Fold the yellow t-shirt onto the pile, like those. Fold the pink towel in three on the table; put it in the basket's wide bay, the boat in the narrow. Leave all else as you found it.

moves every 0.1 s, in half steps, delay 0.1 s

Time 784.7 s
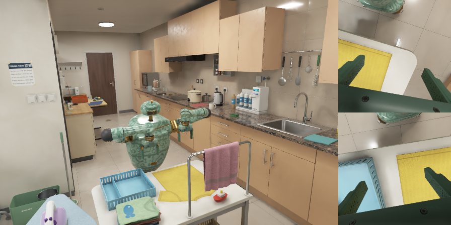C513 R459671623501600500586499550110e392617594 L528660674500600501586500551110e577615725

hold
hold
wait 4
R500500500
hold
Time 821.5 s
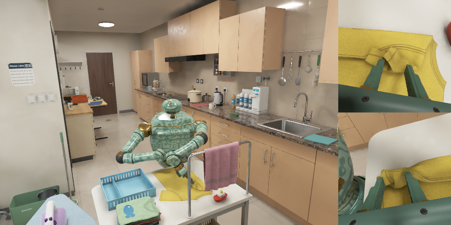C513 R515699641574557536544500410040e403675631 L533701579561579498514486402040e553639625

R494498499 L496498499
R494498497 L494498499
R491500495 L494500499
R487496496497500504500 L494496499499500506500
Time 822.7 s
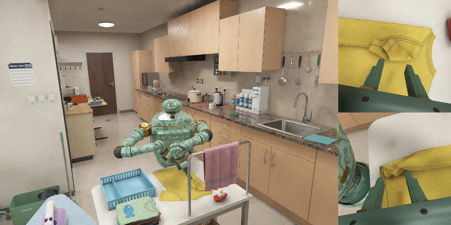C513 R506690637561573529544500410040e402662625 L528692578540592495520486403040e562633625

L500496500500500502500
hold
L500498502
hold
R500498502498498500515 L502498502500498502488
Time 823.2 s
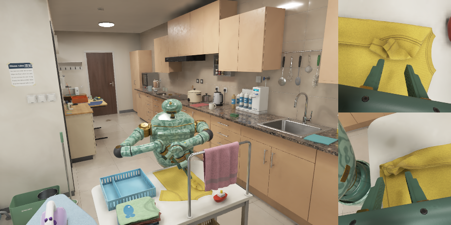C513 R506690636560574529544500410040e402660625 L528691578539592495520487403040e563633625

R502496504496492502500 L504498503499498504500
R503496506495488505500 L509498507499498506500
R505496505495486505500 L511496509499498508500
R503496506495484507500 L511496509501498510500
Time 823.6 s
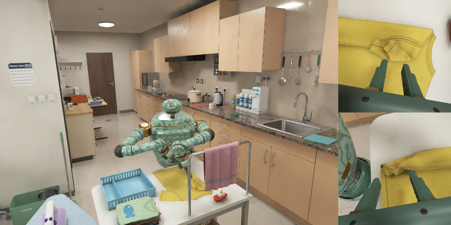C513 R506689637557577531549498413055e403659623 L529691579535593496522487403028e566632625

R503496506493480507500 L511496509501498512500
R505494505491478507500 L513496508500496514500
R505494507491478509500 L515498508500496514500
R505496507489478509500 L515498510500496514500
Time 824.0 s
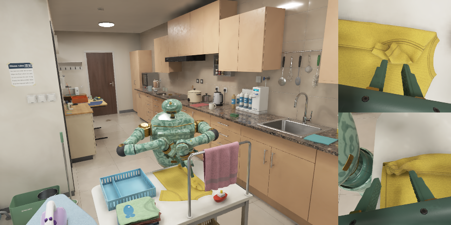C513 R507688638548581534562497421055e409655620 L532690580527596496526489404028e573632626

R505496507489474509500 L517498510500496516500
R505496507489472509500 L517496510500496518500
R507496507489472509500 L518496512500496518500
R505496507487472512500 L516498512500494518500
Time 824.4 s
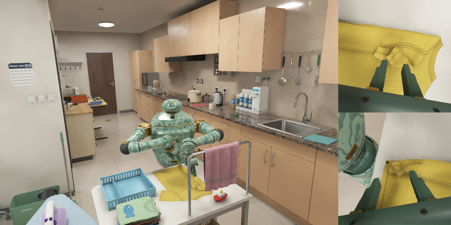C513 R509688639535587535576496435055e416650616 L536690582515599497530492405028e583634628

R505496507487470512500 L515498510500494518500
R505498507487468512500 L517498510500494520500
R505498507485468512500 L517500510500496520500
R505498507485468510500 L515498510498496518500
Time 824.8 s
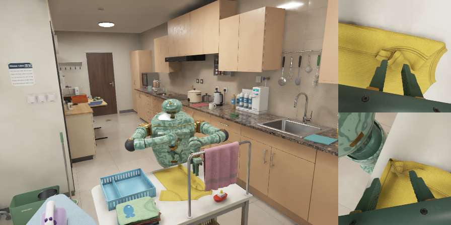C513 R510687641519592533589498455055e426643612 L539690584501600497534497406028e593636631

R505498507487468508500 L513498510498496518500e539526519
R505500507486468504500 L511502509498496516500
R505502505486468502500 L513506506496496515500
R503502506486468500500 L513506506494496515500
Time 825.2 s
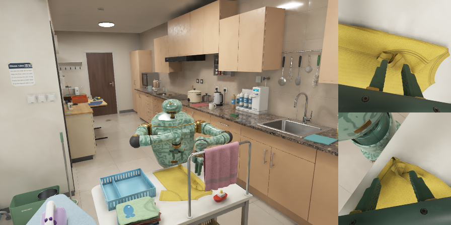C513 R511687642508596526597498478055e435636611 L542690586488599495537500407028e601641636

R503502508488468499500 L513508508494496513500
R505504507488470499500 L511510509496496513500
R505506505488470499500 L509512507496496513500
R503506506488472498500 L509514507493498511500
